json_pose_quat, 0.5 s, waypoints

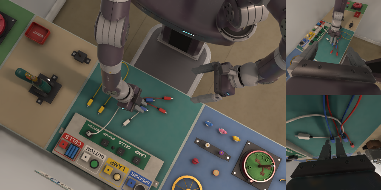R 392 31 31, -5 49 -87, -100 -10 0, 20. L 287 174 298, 43 -69 -58, -90 -39 -21, 94. Base. Camera 606 147 1385, -19 -10 -98, -48 87 1
{"right": {"position": [0.392, 0.031, 0.031], "rotation": [0.172, -0.717, 0.649, 0.187], "gripper": 0.020}, "left": {"position": [0.287, 0.174, 0.298], "rotation": [0.168, 0.716, -0.527, 0.425], "gripper": 0.094}, "base": [0.000, 0.000, 0.000]}

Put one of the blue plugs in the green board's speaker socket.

{"right": {"position": [0.392, 0.034, 0.022], "rotation": [0.167, -0.718, 0.650, 0.185], "gripper": 0.000}, "left": {"rotation": [0.167, 0.716, -0.528, 0.425]}}
